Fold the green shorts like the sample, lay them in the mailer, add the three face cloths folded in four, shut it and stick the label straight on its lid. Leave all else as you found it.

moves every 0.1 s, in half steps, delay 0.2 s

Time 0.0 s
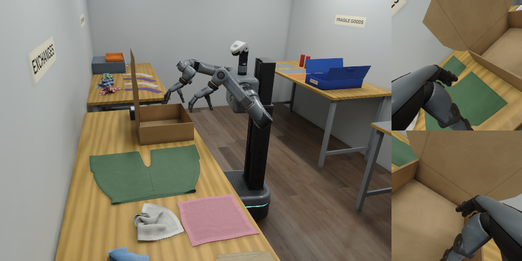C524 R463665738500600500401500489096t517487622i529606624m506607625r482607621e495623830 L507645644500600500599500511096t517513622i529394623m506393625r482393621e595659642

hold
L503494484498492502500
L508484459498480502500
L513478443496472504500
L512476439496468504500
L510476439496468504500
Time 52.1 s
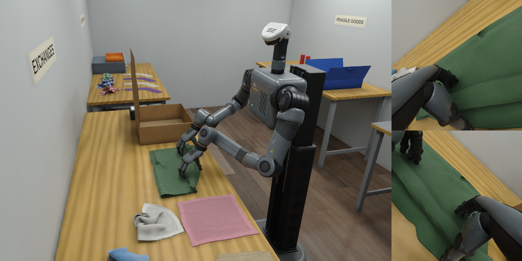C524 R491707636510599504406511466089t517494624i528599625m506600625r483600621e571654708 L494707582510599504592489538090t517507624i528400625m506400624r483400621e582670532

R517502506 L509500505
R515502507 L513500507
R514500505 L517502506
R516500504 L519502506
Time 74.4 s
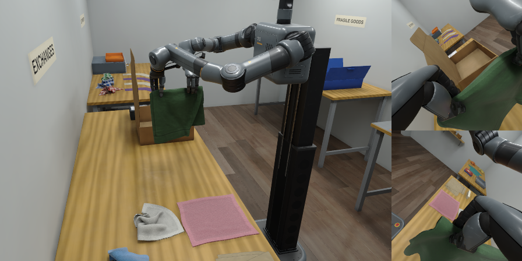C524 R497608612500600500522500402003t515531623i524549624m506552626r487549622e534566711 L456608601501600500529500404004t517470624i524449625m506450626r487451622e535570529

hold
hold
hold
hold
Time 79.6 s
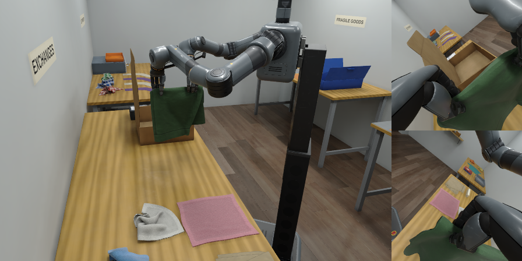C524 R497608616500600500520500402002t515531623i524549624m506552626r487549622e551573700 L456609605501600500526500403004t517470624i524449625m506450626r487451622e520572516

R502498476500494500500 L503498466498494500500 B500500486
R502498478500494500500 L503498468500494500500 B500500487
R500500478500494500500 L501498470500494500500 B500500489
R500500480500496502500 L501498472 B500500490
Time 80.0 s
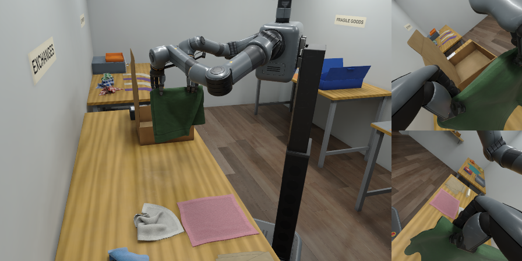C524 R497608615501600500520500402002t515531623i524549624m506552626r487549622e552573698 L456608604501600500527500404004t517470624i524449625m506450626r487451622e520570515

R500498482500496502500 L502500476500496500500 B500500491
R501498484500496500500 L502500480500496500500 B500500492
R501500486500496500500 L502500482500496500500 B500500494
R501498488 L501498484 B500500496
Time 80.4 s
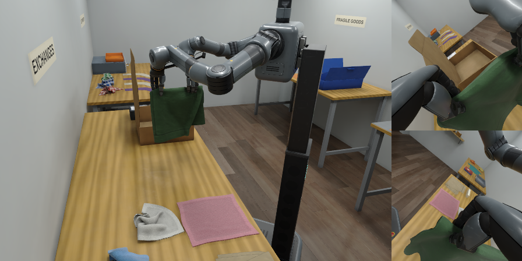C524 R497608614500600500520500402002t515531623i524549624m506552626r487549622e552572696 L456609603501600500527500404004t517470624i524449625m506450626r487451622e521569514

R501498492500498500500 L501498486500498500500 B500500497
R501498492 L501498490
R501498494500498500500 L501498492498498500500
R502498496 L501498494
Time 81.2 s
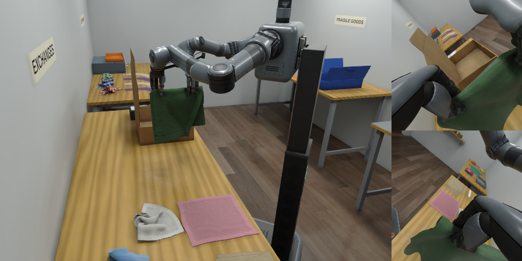C524 R497608612500600500522500402002t515531623i524549624m506552626r487549622e552572694 L456609600501600500529499404004t517470624i524449625m506450626r487451622e522567512

hold
hold
hold
hold
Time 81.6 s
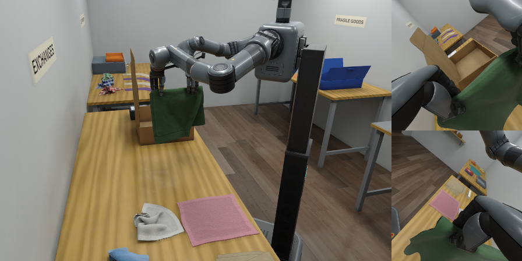C524 R497608612500600500522500402002t515531623i524549624m506552626r487549622e552572694 L456609600501600500529499404004t517470624i524449625m506450626r487451622e522567512

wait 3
R522498496500506500500 L521498506500506500500
R542496494500512500500 L539496510500512500500
R552496493500514500500 L547494514500516502500
R554496493500516500500 L548494516500516502500
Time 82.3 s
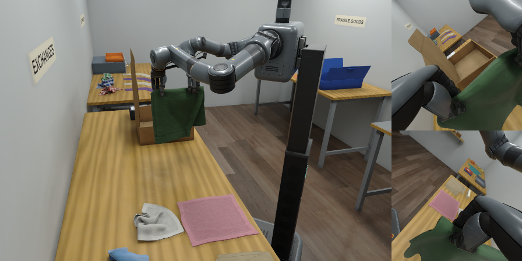C524 R500608611500600500518500402002t515531623i524549624m506552626r487549622e554574697 L459609601501600500525500403003t517470624i524449625m506450626r487451622e523567511

R552496493500516500500 L546494516500514500500
R546496494498514500500 L541496512500514500500
R526498496 L525498506
R508498497
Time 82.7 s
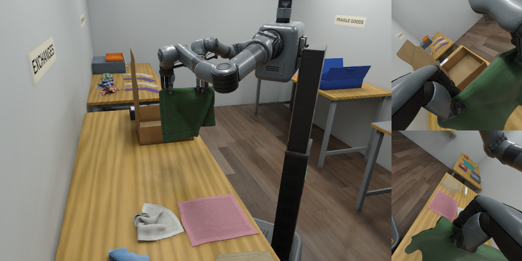C524 R512607609500600500506500400002t515531623i524549624m506552626r487549622e559577702 L469607604499600500513500401003t517470624i524449625m506450626r487451622e525566509

hold
hold
hold
hold
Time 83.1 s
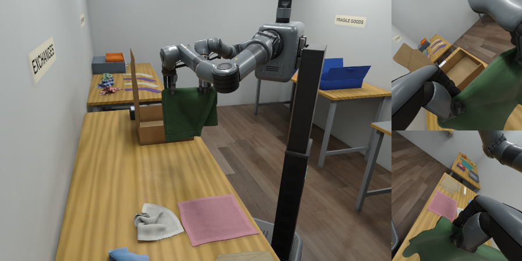C524 R512607609500600500506500400002t515531623i524549624m506552626r487549622e560577703 L470607604500600500513500401003t517470624i524449625m506450626r487451622e525566509

hold
hold
hold
Li498524488 B500500499
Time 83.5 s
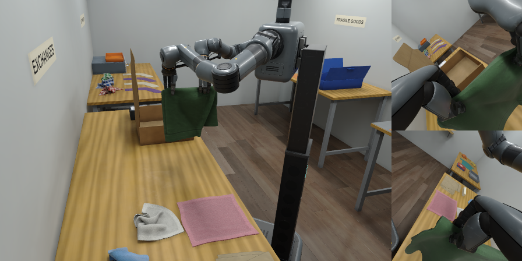C524 R512607609500600499506499400002t515531623i524549624m506552626r487549622e560577703 L470607604500600500513500401003t517470624i524449625m506450626r487451622e525566509

B500500494
R502500500 B500500483
B500500470
B500500459
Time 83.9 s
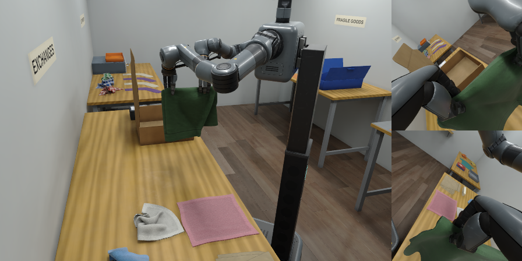C524 R512607610500600500504500400002t515531623i524549624m506552626r487549622e561577704 L470607606500600500511500401003t517470624i524449625m506450626r487451622e523566511

R503498508500502500500 L501498506 B500500450
L501498506 B500500442
L502498504 B500500435
L502498502500502500500 B500500429
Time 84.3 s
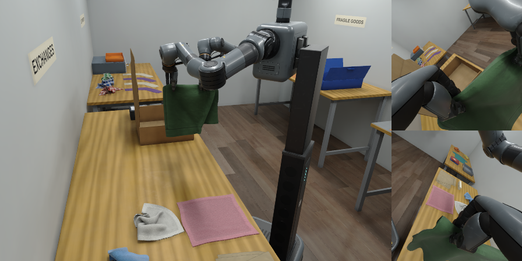C524 R514607625500600500488500401002t514532623i524549624m506552626r487549622e576577710 L472607627500600500496500400003t518469624i524449625m506450626r487451622e510566524

R502498500 B500500425
B500500423
B500500423
B500500424
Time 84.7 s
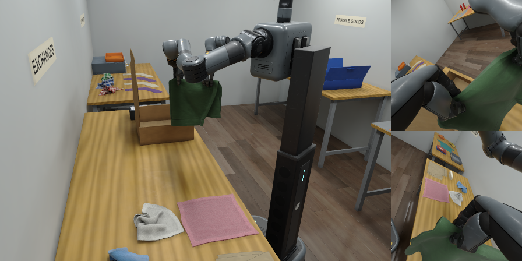C524 R521607646500600500467500406002t514532623i524549624m506552626r487549622e600577714 L480607657500600500473500404003t518469624i524449625m506450626r487451622e494566549

B500500427
B500500432
B500500439
B500500447
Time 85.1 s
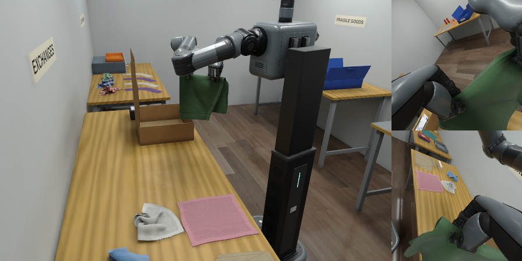C524 R532607665500600500447500415002t514532623i524549624m506552626r487549622e624577714 L495607685500600500452500412003t518469624i524449625m506450626r487451622e484566576

B500500457
B500500467
L498500496 B500500478
R498500496 B500500490
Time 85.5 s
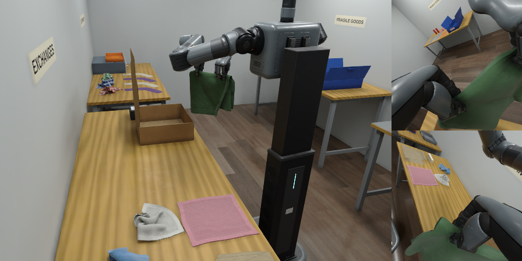C524 R541607675500600500435500424002t513532623i524549624m506552626r487549622e639577710 L507607700500600500441500419003t519469624i524448625m506450626r487451621e481566593

L498498496 B503500499
R498498496 L498498496 B509500501
B518500501
B527500500
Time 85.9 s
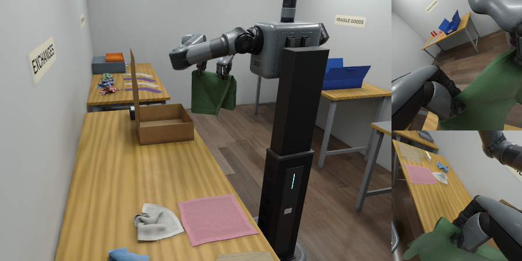C524 R541607676500600500434500425002t513532623i524549624m506552626r487549622e640577711 L508607702500600501439500421003t519469624i524448625m506450626r487452621e480566597

B535500500
B542500500
B548500499
B553500499
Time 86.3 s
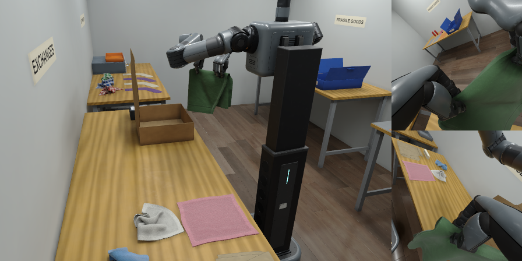C524 R536607691500600500434500425002t513532623i524549624m506552626r487549622e635577725 L502607716500600500439500421003t519469624i524448625m506450626r487452621e475566610

B558500499
B561500500
B563500500
B564500500
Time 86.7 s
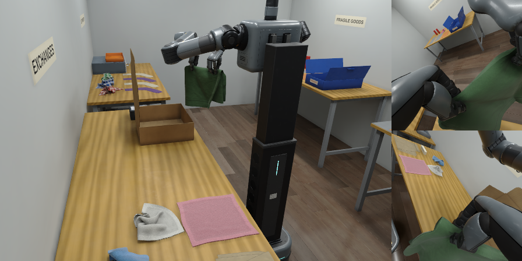C524 R527607714500600500434500425002t513532623i524549624m506552626r487549622e626577749 L494607740500600500439500421003t519469624i524448625m506450626r487452621e466566634

B564500500
B563500500
B560500499
B556500499
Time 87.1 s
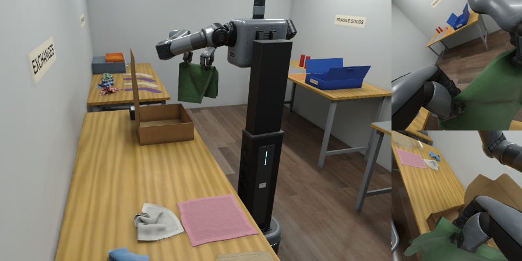C524 R517607741500600500434500425002t513532623i524549624m506552626r487549622e616577775 L483608767500600500439500421003t519469624i524448625m506450626r487452621e456566661

B551500500
B546500500
B539500500
B532500500
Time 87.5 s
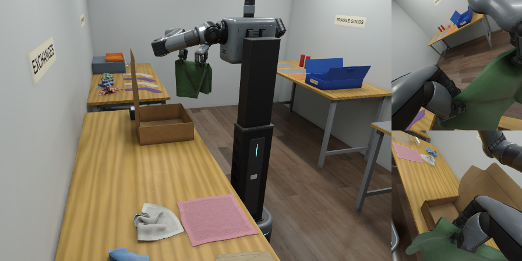C524 R509607763500600499434500425002t513532623i524549624m506552626r487549622e608577797 L475608789500600500439500421003t519469624i524448625m506450626r487452621e448566682

B524500500
B515500500
B506500500
B501500504
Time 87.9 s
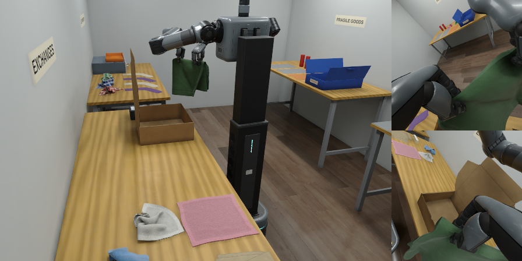C524 R505608774500600499434500425002t513532623i524549624m506552626r487549622e604577807 L471608800500600500439500421003t519469624i524448625m506450626r487452621e444566693

B500500512
B500500523
L496500498 B500500534
L494502501500498500500 B500500543
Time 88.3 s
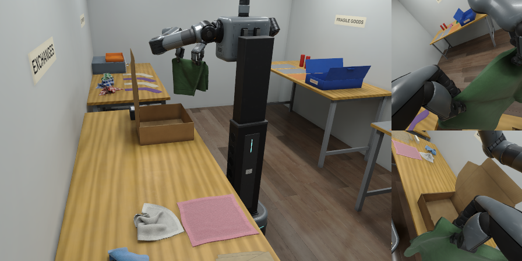C524 R503607771500600500436500423002t513532623i524549624m506552626r487549622e601577808 L469607796500600500442500419003t519469624i524448625m506450626r487452621e445566689

R496500498 L496500498 B500500551
B500500558
R501498494502498500500 B500500565
B500500570
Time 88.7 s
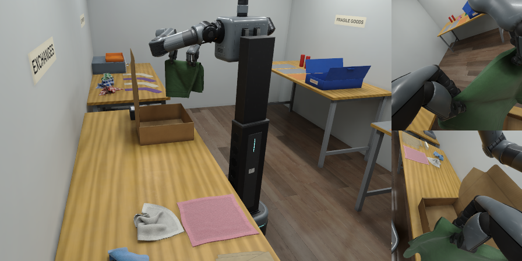C524 R493607760500600500448500414002t514532623i524549624m506552626r487549622e585577811 L455608779500600500455500411003t518469624i524448625m506450626r487452621e448566670

L500498498 B500500575
B500500578
B500500580
B500500579
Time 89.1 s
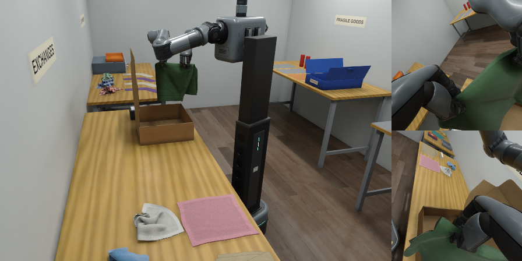C524 R483607741500600500470500405002t514532623i524549624m506552626r487549622e560577811 L442607751500600500476500403003t518469624i524448625m506450626r487452621e459566643

B500500578
B500500576
B500500573
B500500568
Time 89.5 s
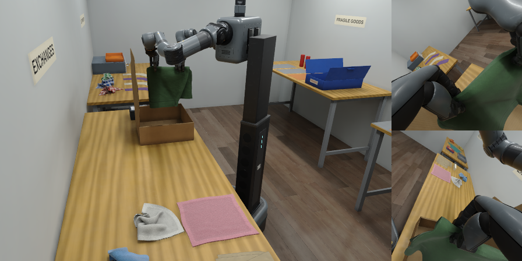C524 R477607718500600500493500400002t514532623i524549624m506552626r487549622e535577805 L434607719500600500500500400003t517469624i524449625m506450626r487451622e477566618

B500500562
B500500554
B500500546
L502498504 B500500537
